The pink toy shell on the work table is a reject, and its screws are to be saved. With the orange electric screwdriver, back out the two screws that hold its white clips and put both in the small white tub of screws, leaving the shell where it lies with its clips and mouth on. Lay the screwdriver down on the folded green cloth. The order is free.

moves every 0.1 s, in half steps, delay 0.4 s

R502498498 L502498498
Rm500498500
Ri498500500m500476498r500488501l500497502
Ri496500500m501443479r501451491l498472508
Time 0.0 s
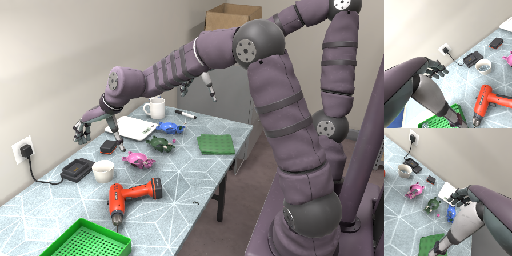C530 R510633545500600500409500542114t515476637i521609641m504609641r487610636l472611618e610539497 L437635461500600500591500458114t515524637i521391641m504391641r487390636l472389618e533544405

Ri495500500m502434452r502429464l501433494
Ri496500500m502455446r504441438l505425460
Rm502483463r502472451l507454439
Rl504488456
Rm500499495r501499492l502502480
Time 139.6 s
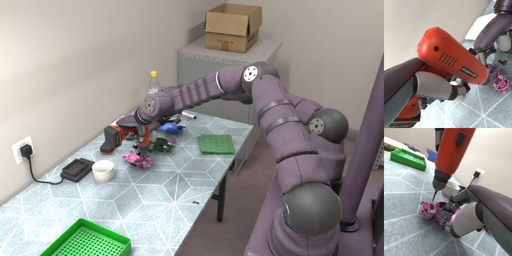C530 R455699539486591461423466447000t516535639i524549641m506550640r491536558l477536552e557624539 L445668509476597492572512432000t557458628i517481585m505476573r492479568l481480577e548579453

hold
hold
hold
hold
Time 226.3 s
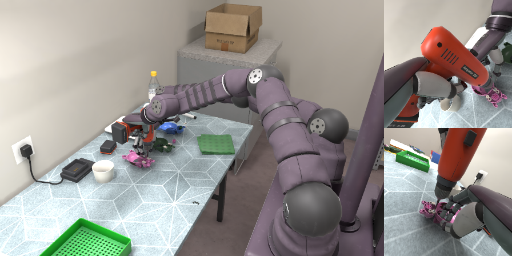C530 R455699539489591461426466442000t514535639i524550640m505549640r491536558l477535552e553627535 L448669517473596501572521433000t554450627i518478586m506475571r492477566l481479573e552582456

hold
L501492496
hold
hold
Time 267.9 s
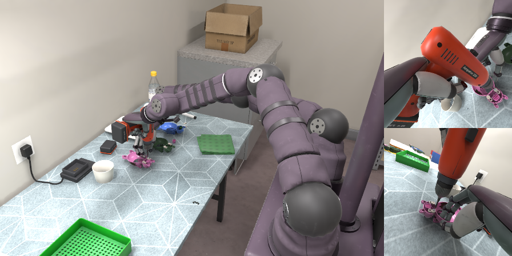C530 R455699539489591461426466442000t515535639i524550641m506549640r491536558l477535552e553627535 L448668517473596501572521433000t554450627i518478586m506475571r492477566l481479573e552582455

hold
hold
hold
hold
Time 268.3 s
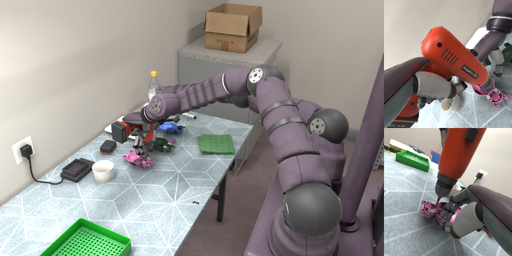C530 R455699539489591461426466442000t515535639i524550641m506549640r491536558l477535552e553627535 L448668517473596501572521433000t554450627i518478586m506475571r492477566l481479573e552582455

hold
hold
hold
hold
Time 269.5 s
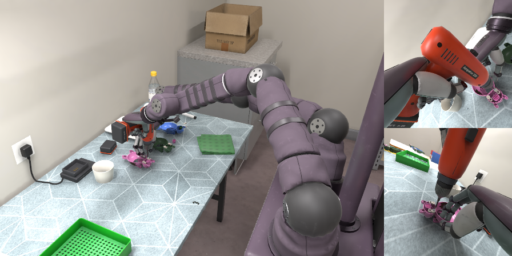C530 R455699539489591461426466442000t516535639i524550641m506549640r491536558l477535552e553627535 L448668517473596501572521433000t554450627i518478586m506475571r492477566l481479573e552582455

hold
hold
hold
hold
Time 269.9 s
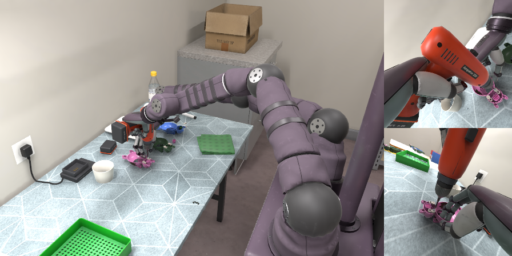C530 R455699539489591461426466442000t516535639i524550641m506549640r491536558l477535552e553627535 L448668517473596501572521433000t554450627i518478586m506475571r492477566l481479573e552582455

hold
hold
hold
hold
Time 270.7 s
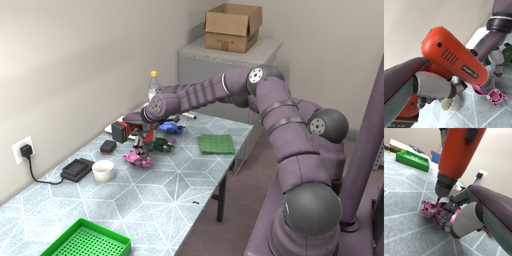C530 R455699539489591461426466442000t516535639i524550641m506549640r491536558l477535552e553627535 L448668517473596501572521433000t554450627i518478586m506475571r492477566l481479573e552582455

hold
hold
hold
hold
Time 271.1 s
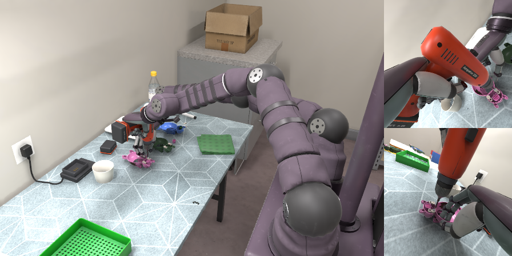C530 R455699539489591461426466442000t516535639i524550641m506549640r491536558l477535552e553627535 L448668517473596501572521433000t554450627i518478586m506475571r492477566l481479573e552582455

hold
hold
hold
hold
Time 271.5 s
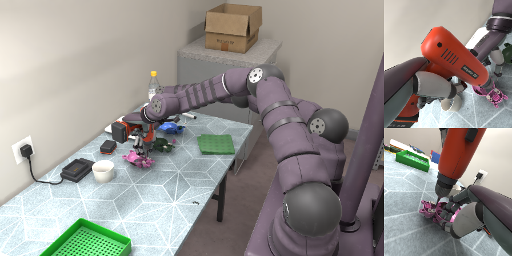C530 R455699539489591461426466442000t516535639i524550641m506549640r491536558l477535552e553627535 L448668517473596501572521433000t554450627i518478586m506475571r492477566l481479573e552582455

hold
hold
hold
hold
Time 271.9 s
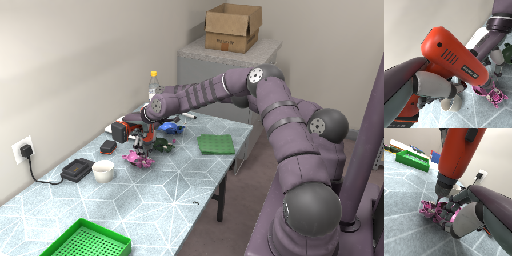C530 R455699539489591461426466442000t516535639i524550641m506549640r491536558l477535552e553627535 L448668517473596501572521433000t554450627i518478586m506475571r492477566l481479573e552582455

hold
hold
hold
hold
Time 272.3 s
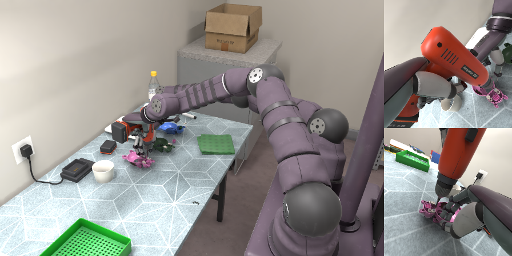C530 R455699539489591461426466442000t516535639i524550641m506549640r491536558l477535552e553627535 L448668517473596501572521433000t554450627i518478586m506475571r492477566l481479573e552582455

hold
hold
hold
hold
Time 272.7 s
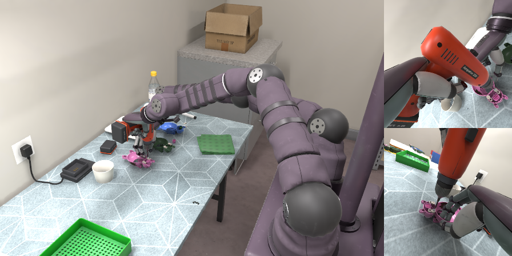C530 R455699539489591461426466442000t516535639i524550641m506549640r491536558l477535552e553627535 L448668517473596501572521433000t554450627i518478586m506475571r492477566l481479573e552582455

hold
hold
hold
hold
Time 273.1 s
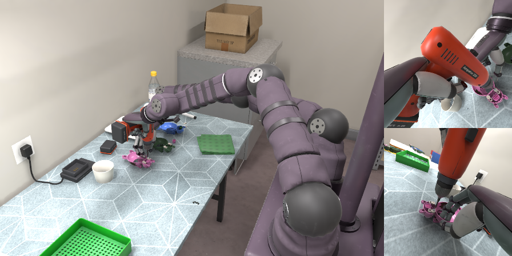C530 R455699539489591461426466442000t516535639i524550641m506549640r491536558l477535552e553627535 L448668517473596501572521433000t554450627i518478586m506475571r492477566l481479573e552582455

hold
hold
hold
hold
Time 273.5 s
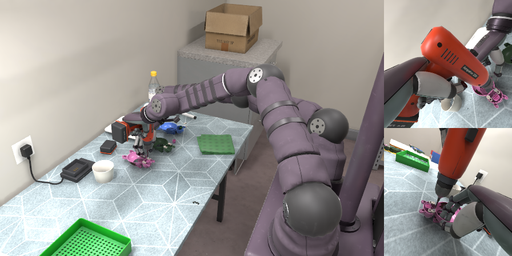C530 R455699539489591461426466442000t516535639i524550641m506549640r491536558l477535552e553627535 L448668517473596501572521433000t554450627i518478586m506475571r492477566l481479573e552582455

hold
hold
hold
hold
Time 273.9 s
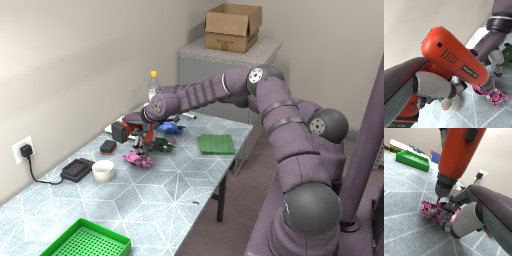C530 R455699539489591461426466442000t516535639i524550641m506549640r491536558l477535552e553627535 L448668517473596501572521433000t554450627i518478586m506475571r492477566l481479573e552582455

hold
hold
hold
Rt503523492
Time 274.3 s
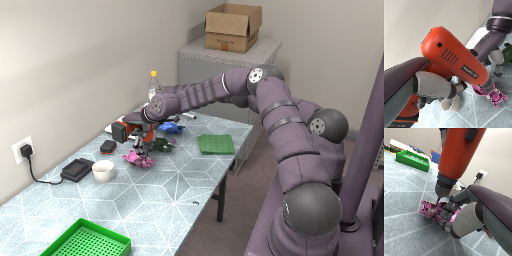C530 R455699539489591461426466442000t516535639i524550641m506549640r491536558l477535552e553627535 L448668517473596501572521433000t554450627i518478586m506475571r492477566l481479573e552582455

L504494497
hold
hold
L502492498
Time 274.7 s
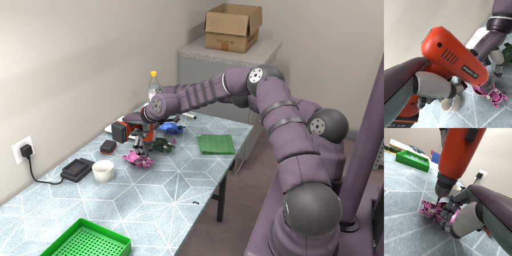C530 R455699539489591461426466442000t516535639i524550641m506549640r491536558l477535552e553627535 L448668517473596501572521433000t554450627i518478586m506475571r492477566l481479573e552582455

hold
hold
hold
hold
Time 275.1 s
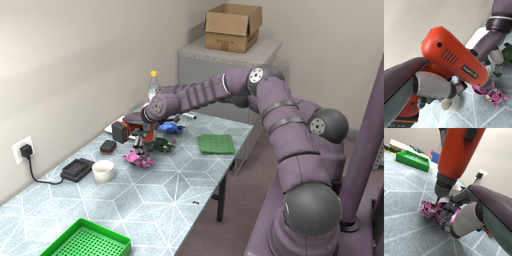C530 R455699539489591461426466442000t516535639i524550641m506549640r491536558l477535552e553627535 L449668517473596501572521433000t554450627i518478586m506475571r492477566l481479573e552582455

hold
hold
hold
hold
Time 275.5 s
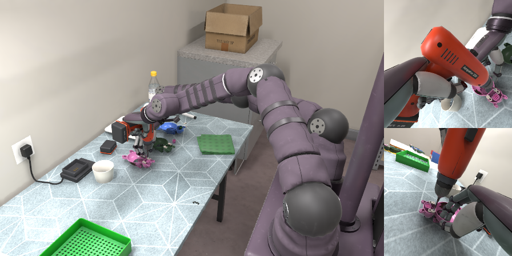C530 R455699539489591461426466442000t516535639i524550641m506549640r491536558l477535552e553627535 L448668517473596501572521433000t554450627i518478586m506475571r492477566l481479573e552582455

hold
hold
hold
hold
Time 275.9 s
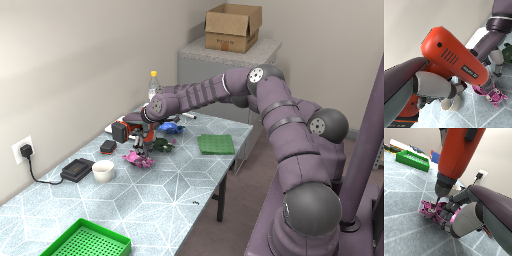C530 R455699539489591461426466442000t516535639i524550641m506549640r491536558l477535552e553627535 L448668517473596501572521433000t554450627i518478586m506475571r492477566l481479573e552582455

hold
hold
hold
hold
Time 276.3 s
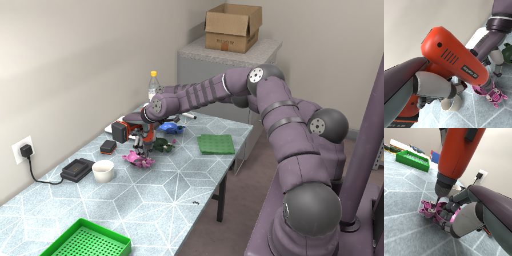C530 R455699539489591461426466442000t516535639i524550641m506549640r491536558l477535552e553627535 L448668517473596501572521433000t554450627i518478586m506475571r492477566l481479573e552582455

hold
hold
hold
hold
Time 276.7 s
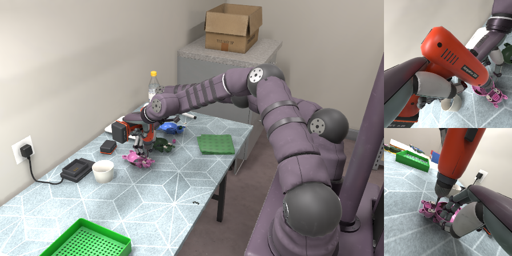C530 R455699539489591461426466442000t516535639i524550641m506549640r491536558l477535552e553627535 L448668517473596501572521433000t554450627i518478586m506475571r492477566l481479573e552582455

hold
hold
hold
hold
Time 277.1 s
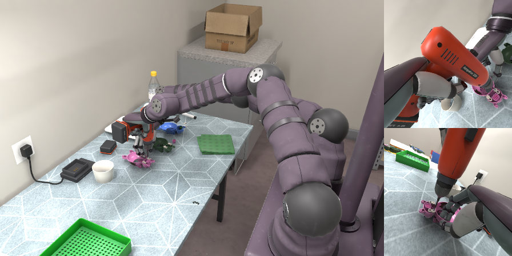C530 R455699539489591461426466442000t516535639i524550641m506549640r491536558l477535552e553627535 L448668517473596501572521433000t554450627i518478586m506475571r492477566l481479573e552582455

hold
hold
hold
hold
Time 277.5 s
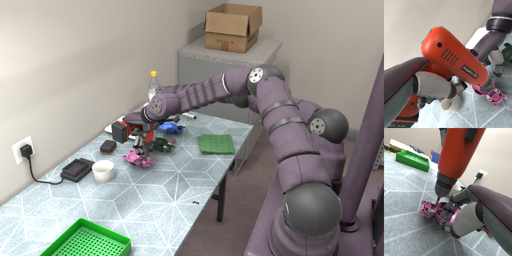C530 R455699539489591461426466442000t516535639i524550641m506549640r491536558l477535552e553627535 L448668517473596501572521433000t554450627i518478586m506475571r492477566l481479573e552582455

hold
hold
hold
hold
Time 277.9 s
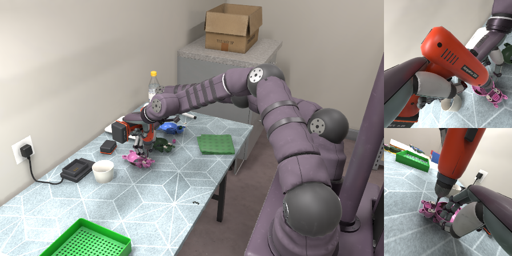C530 R455699539489591461426466442000t516535639i524550641m506549640r491536558l477535552e553627535 L448668517473596501572521433000t554450627i518478586m506475571r492477566l481479573e552582455

hold
hold
hold
hold
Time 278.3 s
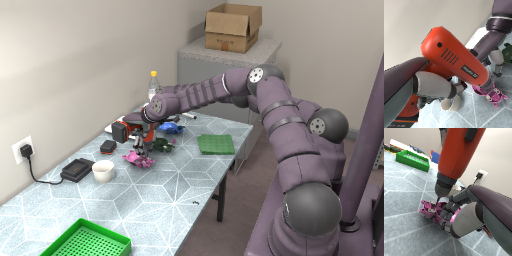C530 R455699539489591461426466442000t516535639i524550641m506549640r491536558l477535552e553627535 L448668517473596501572521433000t554450627i518478586m506475571r492477566l481479573e552582455

hold
hold
hold
hold
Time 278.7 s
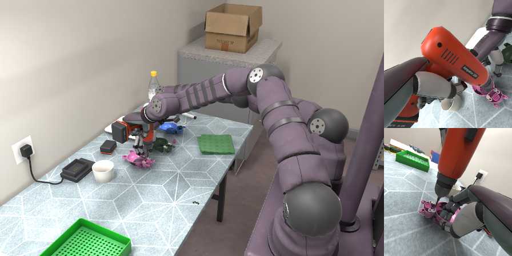C530 R455699539489591461426466442000t516535639i524550641m506549640r491536558l477535552e553627535 L448668517473596501572521433000t554450627i518478586m506475571r492477566l481479573e552582455

hold
hold
hold
hold
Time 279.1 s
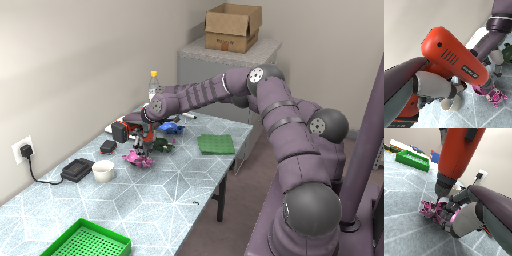C530 R455699539489591461426466442000t516535639i524550641m506549640r491536558l477535552e553627535 L448668517473596501572521433000t554450627i518478586m506475571r492477566l481479573e552582455

hold
hold
hold
hold
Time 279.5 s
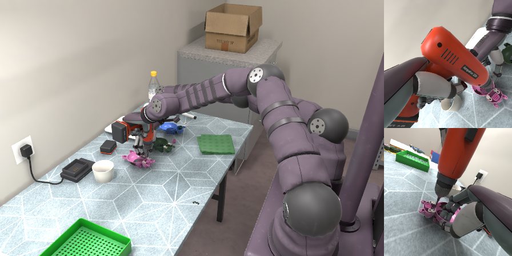C530 R455699539489591461426466442000t516535639i524550641m506549640r491536558l477535552e553627535 L448668517473596501572521433000t554450627i518478586m506475571r492477566l481479573e552582455

hold
hold
hold
hold
